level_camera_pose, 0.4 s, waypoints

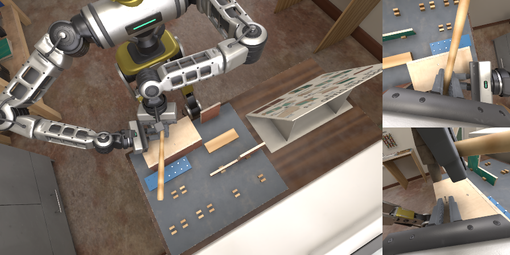R -144 693 238, 88 39 29, 31 0 -95, 13. L -131 622 210, 1 94 -33, -100 0 -3, 12. Base. Camera 806, -6 94 34, 100 6 0
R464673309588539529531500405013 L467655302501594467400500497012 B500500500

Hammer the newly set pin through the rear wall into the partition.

R461673309586542529531500405013 L467655302501594467400500497000
